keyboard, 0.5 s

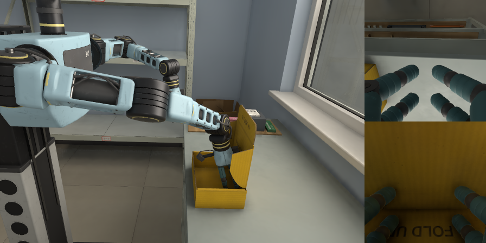R 183 521 730, 27 96 0, -1 0 100, 64, tips 19 -40 131, 19 40 131, -19 40 131, -19 -40 131. L -10 402 1009, 17 98 -14, 3 14 99, 13, tips 18 15 131, 19 -15 131, -19 -15 131, -19 14 131. Base. Camera 1331, 1 38 92, 100 -3 0

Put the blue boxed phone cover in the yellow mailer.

R> a28 r21
